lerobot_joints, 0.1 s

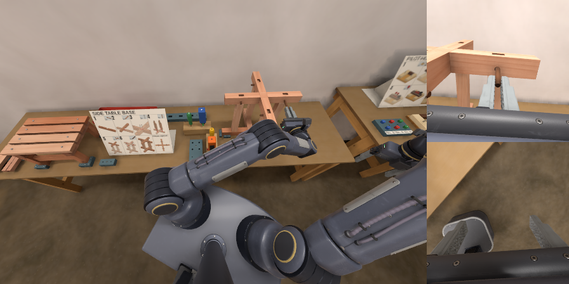R joints 4 36 -40 73 7 66 -26, 483 -486 311, 0 0 -100, -21 -98 0, 98. L joints -48 87 -10 55 76 -78 -51, 651 -121 322, 90 43 0, 43 -90 0, 9. Torso joints 579. Base. Camera 36 24 856, 47 20 -86, 40 -92 0
{"right_j1.pos": 3.9, "right_j2.pos": 35.6, "right_j3.pos": -40.5, "right_j4.pos": 73.2, "right_j5.pos": 7.0, "right_j6.pos": 65.8, "right_j7.pos": -26.0, "right_grip.pos": 89, "left_j1.pos": -47.8, "left_j2.pos": 86.9, "left_j3.pos": -9.8, "left_j4.pos": 55.3, "left_j5.pos": 75.8, "left_j6.pos": -78.3, "left_j7.pos": -51.4, "left_grip.pos": 8, "t1.pos": 578.7, "forward.pos": 0.0, "left.pos": 0.0, "turn_left.pos": 0.0}

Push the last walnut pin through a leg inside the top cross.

{"right_j1.pos": 3.9, "right_j2.pos": 35.6, "right_j3.pos": -40.5, "right_j4.pos": 73.2, "right_j5.pos": 7.0, "right_j6.pos": 65.8, "right_j7.pos": -26.0, "right_grip.pos": 89, "left_j1.pos": -47.3, "left_j2.pos": 87.1, "left_j3.pos": -10.0, "left_j4.pos": 54.6, "left_j5.pos": 75.6, "left_j6.pos": -77.9, "left_j7.pos": -51.9, "left_grip.pos": 0, "t1.pos": 578.7, "forward.pos": 0.0, "left.pos": 0.1, "turn_left.pos": 0.0}
